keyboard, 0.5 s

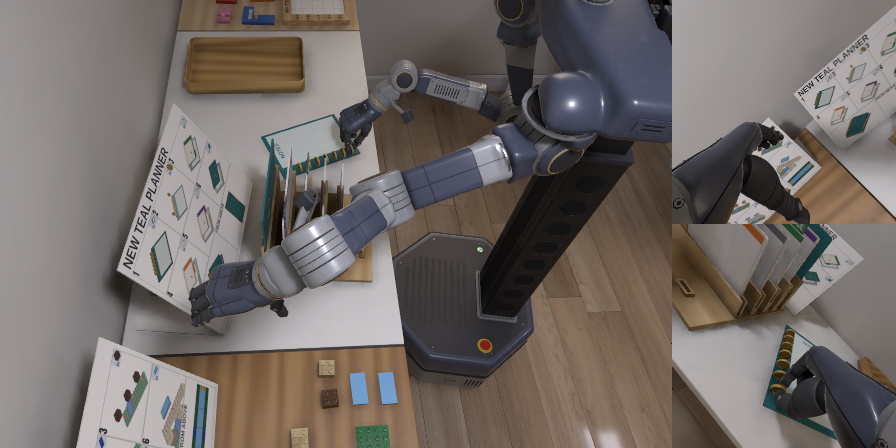R 87 1052 986, -9 100 -3, -93 -10 -35, 0, tips 15 42 123, 17 55 126, 6 45 63, -10 43 56, -22 41 51. L -109 728 350, 0 100 0, 99 0 -12, 96, tips 15 12 123, 21 -106 124, 4 -106 125, -13 -107 122, -28 -104 102. Base. Camera 1075, 4 82 57, 100 -4 0

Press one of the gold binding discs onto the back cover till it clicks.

R> a3 r12 w1 thumb -1 -6 3 index -1 7 4
